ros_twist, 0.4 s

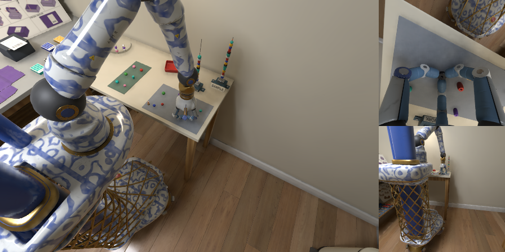R 392 -185 782, 0 0 -100, 8 100 0, 14, tips 0 -15 132, 13 7 132, -13 8 132. Base. Camera -61 -405 1479, 50 21 -84, 47 -88 6

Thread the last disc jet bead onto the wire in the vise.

twist: {linear: {x: 0.001, y: 0.001, z: 0.040}, angular: {x: 0.00, y: 0.00, z: 0.00}}
gripper: {position: 0.012}
thumb: {thumb_x: 0.000, thumb_y: 0.000, thumb_z: 0.000}
index: {index_x: 0.000, index_y: 0.000, index_z: 0.000}
middle: {middle_x: 0.000, middle_y: 0.000, middle_z: 0.000}
cmd_vel: {linear: {x: 0.000, y: 0.000}, angular: {z: 0.000}}
